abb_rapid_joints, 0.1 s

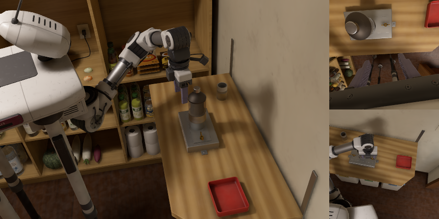R joints -25 116 56 100 54 115 97, 557 -213 270, -1 0 -100, -14 -99 0, 63. Torso joints 575. Base. Camera 143 -1059 1007, 29 70 -65, 89 -44 -8
MoveAbsJ [-24.9,116.3,55.7,99.8,54.3,114.8,96.9], vmax, fine, tool0;
g_MoveTo 62.7;
Set_torso [575.0];
Set_base [0.0,0.0,0.0];

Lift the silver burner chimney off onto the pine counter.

MoveAbsJ [-27.5,117.1,58.7,93.8,57.5,115.2,112.3], vmax, fine, tool0;
g_MoveTo 44.1;
Set_torso [574.2];
